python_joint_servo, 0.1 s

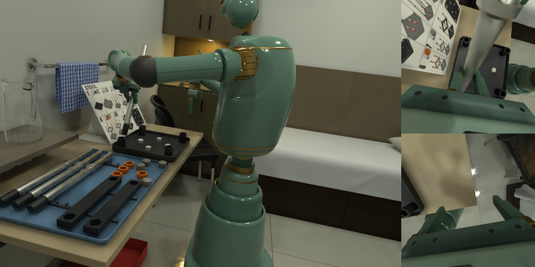R joints 7 45 1 131 159 164 137, 331 -347 899, 0 0 -100, 0 -100 0, 110. L joints 85 36 -81 90 -99 77 -63, 522 67 990, -1 -57 -82, -100 2 1, 24. Torso joints 328. Base. Camera 24 1171 1231, 15 -94 -29, -98 -19 11
right.servo_j([0.121, 0.787, 0.020, 2.291, 2.780, 2.861, 2.389])
right.gripper.move(0.110)
left.servo_j([1.488, 0.621, -1.407, 1.579, -1.734, 1.349, -1.103])
left.gripper.move(0.024)
torso.move(0.328)
base.move(0.000, 0.000, 0.000)

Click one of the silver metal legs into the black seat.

right.servo_j([0.120, 0.786, 0.023, 2.292, 2.780, 2.861, 2.389])
left.servo_j([1.422, 0.521, -1.329, 1.526, -1.680, 1.244, -1.073])
left.gripper.move(0.000)
